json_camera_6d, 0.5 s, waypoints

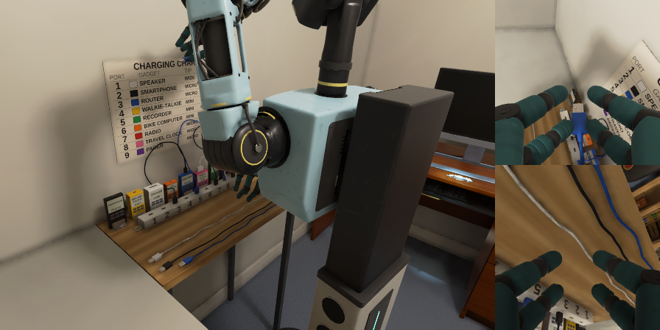R -14 91 1001, -44 85 29, 24 42 -88, 27, tips 19 -22 131, 19 22 131, -19 22 131, -19 -22 131. L -150 -287 760, -76 64 1, -47 -56 68, 17, tips 18 17 131, 19 -17 131, -19 -11 130, -19 16 131. Base. Camera 579, 5 -91 -42
{"right": {"position": [-0.014, 0.091, 1.001], "rotation": [0.868, 0.312, 0.387, 0.239, 0.421, -0.875], "gripper": 0.027, "thumb": [0.019, -0.022, 0.131], "index": [0.019, 0.022, 0.131], "middle": [-0.019, 0.022, 0.131], "ring": [-0.019, -0.022, 0.131]}, "left": {"position": [-0.150, -0.287, 0.760], "rotation": [-0.442, -0.517, -0.733, -0.470, -0.563, 0.680], "gripper": 0.017, "thumb": [0.018, 0.017, 0.131], "index": [0.019, -0.017, 0.131], "middle": [-0.019, -0.011, 0.130], "ring": [-0.019, 0.016, 0.131]}, "base": [0.000, 0.000, 0.000]}

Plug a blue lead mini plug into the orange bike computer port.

{"right": {"position": [-0.015, 0.091, 1.001], "rotation": [0.868, 0.312, 0.387, 0.239, 0.421, -0.875], "gripper": 0.027, "thumb": [0.019, -0.022, 0.131], "index": [0.019, 0.022, 0.131], "middle": [-0.019, 0.022, 0.131], "ring": [-0.019, -0.022, 0.131]}, "left": {"position": [-0.150, -0.287, 0.760], "rotation": [-0.442, -0.517, -0.734, -0.469, -0.564, 0.680], "gripper": 0.017, "thumb": [0.018, 0.017, 0.131], "index": [0.019, -0.017, 0.131], "middle": [-0.019, 0.004, 0.123], "ring": [-0.019, 0.001, 0.125]}, "base": [0.000, 0.000, 0.000]}
